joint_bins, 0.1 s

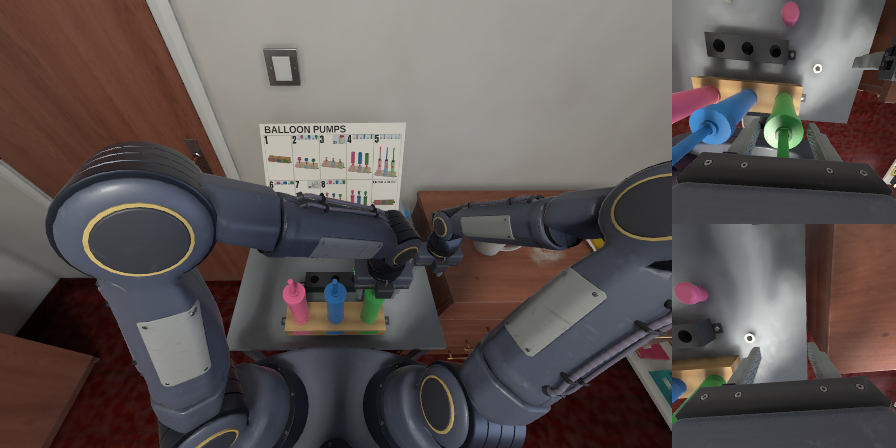R joints 2 20 -5 121 -29 40 16, 374 -261 122, 0 0 -100, 0 -100 0, 67. L joints -53 35 6 106 -16 57 69, 273 -95 208, 0 0 -100, 0 -100 0, 67. Torso joints 516. Base. Camera 48 -2 744, 63 0 -78, 0 -100 0

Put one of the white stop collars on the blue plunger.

128 128 128 128 128 128 128 155 128 126 128 127 129 131 128 155 128 128 128 128
